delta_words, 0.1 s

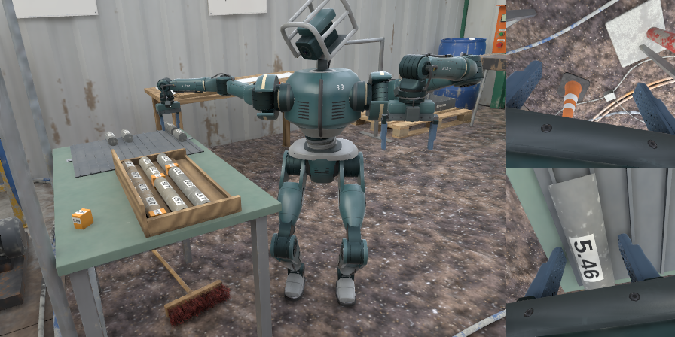R -436 479 1836, 0 100 1, -89 0 -45, 64. L 406 344 995, 0 100 0, 98 0 -21, 110. Base. Camera 507, -2 37 93, 100 5 0

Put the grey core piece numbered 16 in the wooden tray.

R right 0 close 40
